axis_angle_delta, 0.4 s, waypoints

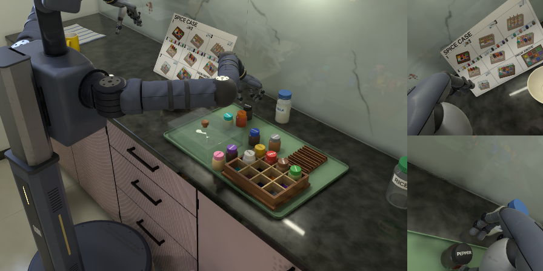R 658 -330 91, -1 0 -100, 88 -48 -1, 49, tips 15 14 125, 24 79 126, 6 79 125, -10 40 66, -21 39 60. L 480 149 333, 0 0 -100, -100 0 0, 96, tips 15 12 123, 21 -106 124, 4 -106 125, -13 -107 122, -28 -104 102. Base. Camera -621 -1148 960, 63 52 -57, 64 -77 0

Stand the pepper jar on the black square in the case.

right position: 0.0 -0.1 -0.4; rotation: 0.66 -0.70 -0.29 0.5; gripper: 4.7; thumb: 0.0 0.2 0.0; index: 0.0 -0.2 0.0; middle: 0.0 -0.2 0.0; ring: 0.0 0.0 0.0; little: 0.0 0.0 0.0
left position: 0.0 0.0 0.0
base: 0.0 0.0 0.0
